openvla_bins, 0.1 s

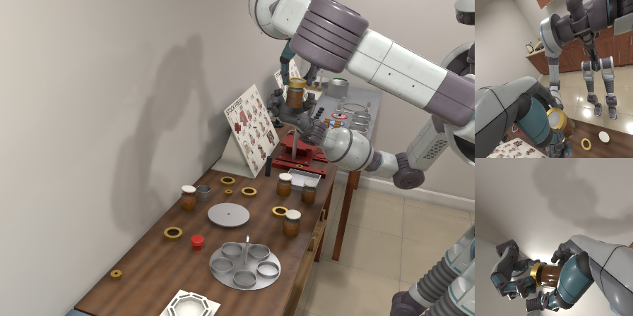R 176 -186 1375, 12 -32 -94, -99 -3 -11, 75, tips 22 10 153, 33 105 154, 9 106 155. L 179 -237 1342, -7 90 43, -93 9 -36, 49, tips 21 -22 153, 33 -91 155, 9 -92 155. Base. Camera 862, 7 -90 -43

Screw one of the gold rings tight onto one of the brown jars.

128 128 128 128 128 128 160 128 128 128 128 128 128 128 128 128 128 128 128 129 99 116 72 128 128 128 128 128 128 128 128 128 128 128 128
